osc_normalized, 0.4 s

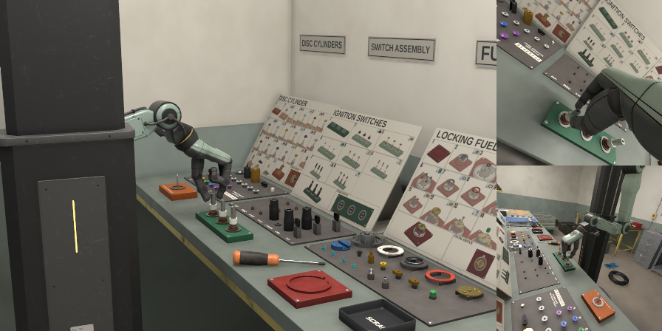R 153 -379 897, 0 -5 -100, 10 -99 5, 9, tips 19 36 149, 21 74 150, 8 54 77, -13 51 69. Base. Camera -1456 63 1347, 92 -31 -22, -32 -95 -1

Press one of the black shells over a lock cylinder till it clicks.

[0.000, 0.001, 0.126, 0.000, 0.000, 0.000, 0.85, 0.006, -0.003, 0.000, 0.002, 0.006, 0.000, 0.000, -0.004, 0.041, 0.000, -0.010, 0.039, 0.000, 0.000, 0.000]
